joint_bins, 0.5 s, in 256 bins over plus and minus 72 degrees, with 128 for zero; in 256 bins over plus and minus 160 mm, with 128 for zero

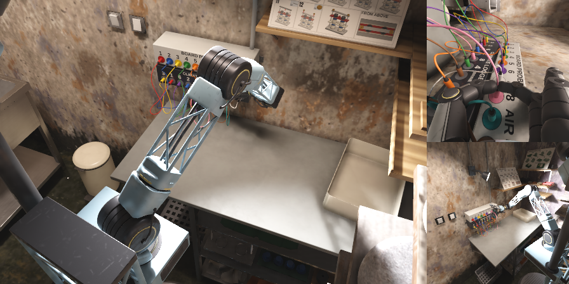R joints 16 45 10 93 82 77 -139, 829 164 354, 19 97 -14, -2 14 99, 0, tips 0 -14 157, 30 106 172, 0 9 159, -30 108 171. Torso joints 594. Base. Camera -249 -486 1239, 59 37 -72, 52 -85 -2

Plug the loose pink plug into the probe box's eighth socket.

127 130 128 124 128 128 130 0 128 128 128 128 128 128 128 128 128 128 128 128 128 128 128 128
